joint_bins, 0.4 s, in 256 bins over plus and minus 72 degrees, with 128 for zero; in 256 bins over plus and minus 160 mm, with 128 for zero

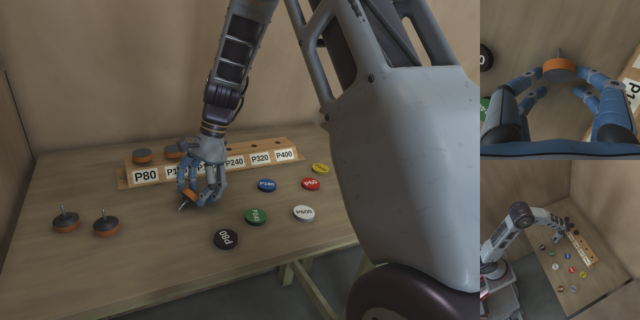R joints 2 42 102 23 46 -44, 801 56 24, -14 28 -95, 90 43 0, 48, tips 19 -33 147, 18 32 147, -18 31 146, -18 -31 147. Torso joints 439. Camera 223 207 465, 79 -35 -50, -38 -92 6

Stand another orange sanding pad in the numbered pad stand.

128 125 128 127 130 130 60 128 137 125 128 115 124 128 115 124 128 142 124 128
